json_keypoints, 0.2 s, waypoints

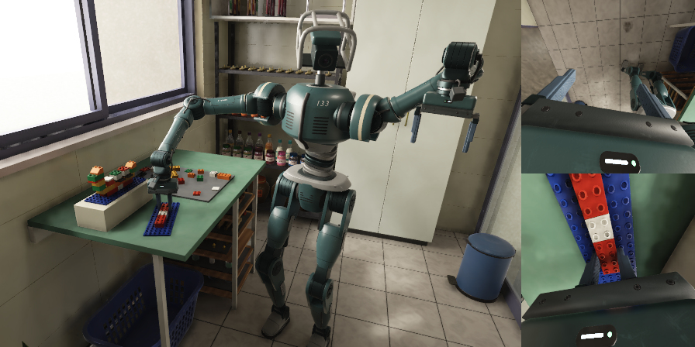R 466 -425 25, 0 0 -100, 63 -78 0, 30. L 330 481 450, 0 0 -100, 0 -100 0, 110. Base. Camera 1275 559 679, -78 -51 -37, -56 83 4
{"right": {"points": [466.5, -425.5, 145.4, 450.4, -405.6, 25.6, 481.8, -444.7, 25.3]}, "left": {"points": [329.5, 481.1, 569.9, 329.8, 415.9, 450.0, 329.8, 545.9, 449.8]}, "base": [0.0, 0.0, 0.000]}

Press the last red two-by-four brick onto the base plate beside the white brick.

{"right": {"points": [465.6, -425.0, 144.4, 445.7, -401.7, 24.5, 483.9, -449.4, 24.4]}, "left": {"points": [332.5, 479.0, 570.6, 332.4, 414.0, 450.5, 332.5, 544.0, 450.6]}, "base": [0.0, 0.1, 0.000]}
